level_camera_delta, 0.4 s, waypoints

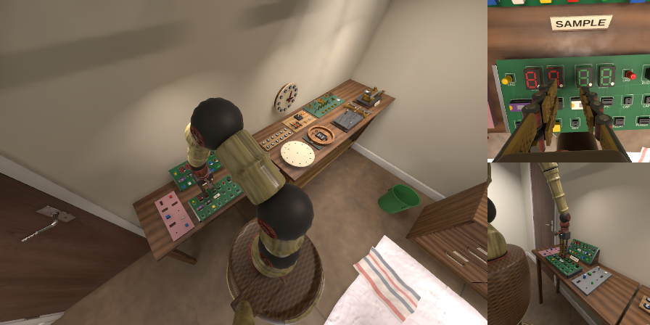R -204 860 435, 1 100 1, 78 -1 63, 32. Base. Camera 959, 0 81 59, 100 0 0

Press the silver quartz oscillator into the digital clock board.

R381506387499500501500 B500500500
